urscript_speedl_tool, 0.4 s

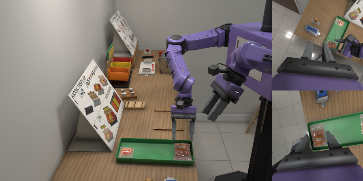R 163 634 889, -5 91 -41, -99 0 12, 57. L 220 452 756, -49 87 -9, -18 0 98, 32. Base. Camera 725, -1 43 90, 100 3 0

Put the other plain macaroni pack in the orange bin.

speedl(in_tool([-0.047, 0.001, 0.103, 0.01, 0.00, -0.02]), a=5) # right
rq_move(101) # right
speedl(in_tool([0.000, 0.000, 0.000, 0.00, 0.00, 0.00]), a=5) # left
rq_move(168) # left
set_base([0.000, 0.000, 0.000])
